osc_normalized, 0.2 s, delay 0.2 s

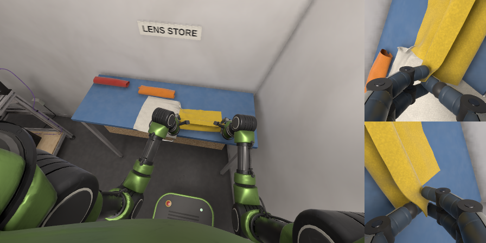R 561 -145 928, 71 8 -70, 69 -28 67, 0, tips 0 -5 146, 12 4 147, -12 4 148. L 539 114 932, 73 -3 -68, -65 -33 -68, 0, tips 0 4 145, 12 -4 146, -12 0 146. Base. Camera 99 11 1670, 51 9 -86, 17 -99 0

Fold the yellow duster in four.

[0.078, 0.005, -0.014, 0.021, 0.089, -0.082, 1.00, 0.000, 0.000, 0.000, 0.000, 0.000, 0.000, 0.000, 0.000, 0.000, 0.083, 0.006, -0.014, -0.029, 0.076, 0.060, 1.00, 0.000, 0.000, 0.000, 0.000, 0.000, 0.000, 0.000, 0.000, 0.000, 0.000, 0.000, 0.000]
